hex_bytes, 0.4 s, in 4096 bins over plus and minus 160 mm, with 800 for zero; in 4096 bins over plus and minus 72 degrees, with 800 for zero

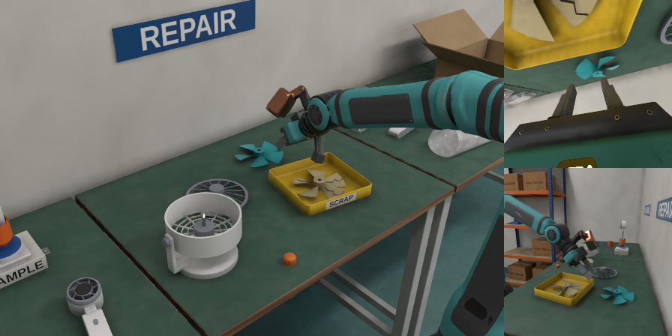R 96 668 1225, -37 70 61, -86 0 -51, 46. Camera 1559, 0 52 85, 100 0 0

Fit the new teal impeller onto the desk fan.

56F8D2B027DF80F7DC957
